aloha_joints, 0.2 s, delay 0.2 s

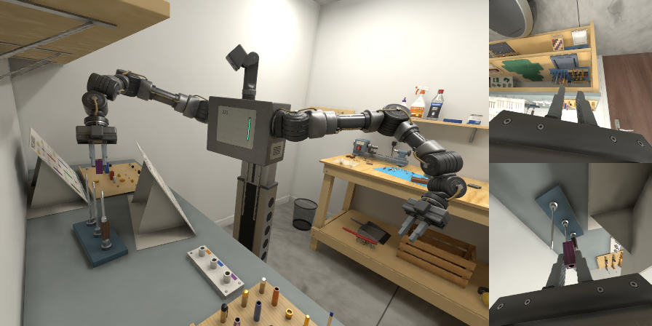R joints 111 34 -111 91 -47 20 87, 631 -158 1099, 21 49 -84, -93 36 -2, 19. L joints 72 131 -110 88 -35 51 27, 94 702 975, 59 -32 -74, 54 84 7, 22. Torso joints 772. Base. Camera 917 616 1341, -79 -55 -28, -59 80 9
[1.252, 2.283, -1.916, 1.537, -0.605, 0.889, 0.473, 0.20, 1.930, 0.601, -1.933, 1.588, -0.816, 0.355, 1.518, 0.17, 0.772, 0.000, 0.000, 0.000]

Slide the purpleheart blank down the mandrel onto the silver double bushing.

[1.253, 2.282, -1.917, 1.536, -0.605, 0.890, 0.472, 0.20, 1.928, 0.283, -1.959, 1.214, -0.821, 0.621, 1.357, 0.12, 0.772, 0.000, 0.000, 0.000]
